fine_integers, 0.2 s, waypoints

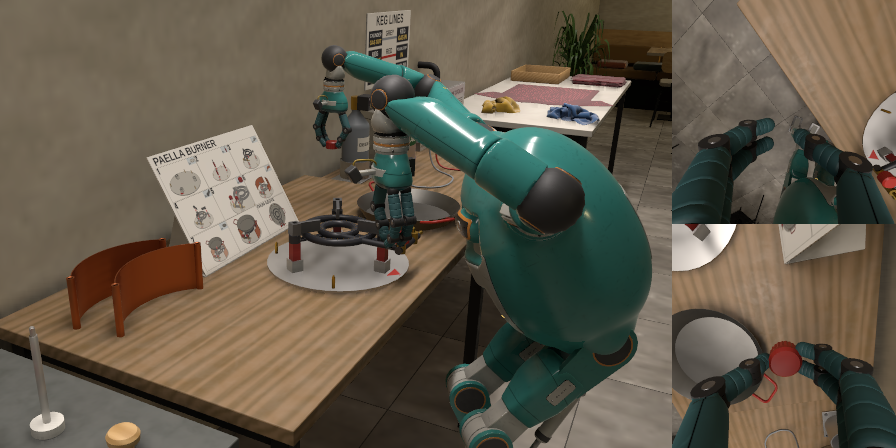R 453 -467 210, 1 0 -100, 81 -59 1, 26, tips 0 -22 145, 12 20 146, -12 21 146. L 380 355 238, -2 4 -100, 36 -93 -4, 20, tips 0 19 146, 12 -18 147, -12 -19 146. Base. Camera 516 1416 650, -4 -94 -34, -100 4 1
45338,-46715,20967,27944,14177,154,2559,0,-2190,14488,1152,2049,14608,-1151,2110,14646,38009,35506,23847,-30503,-5671,182,2049,0,1918,14555,1151,-1823,14660,-1152,-1860,14635,0,0,0

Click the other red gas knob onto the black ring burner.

43411,-41442,21167,28263,13509,31,1167,0,887,12992,1152,-336,13616,-1151,-572,13550,37977,35481,23850,-30506,-5671,174,2042,0,1900,14501,1152,-1833,14655,-1152,-1808,14656,-13,-54,6
